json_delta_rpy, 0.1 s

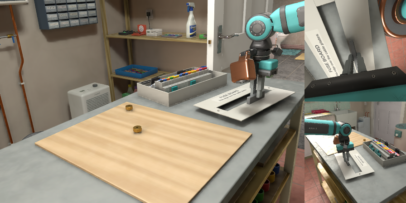R 596 66 50, -1 0 -100, -99 13 1, 12. Base. Camera 236 954 377, 65 -67 -35, -73 -68 -6

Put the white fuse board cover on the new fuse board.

{"arm": {"position": {"x": 5.3, "y": 0.1, "z": 20.1}, "grip": 0.00}}
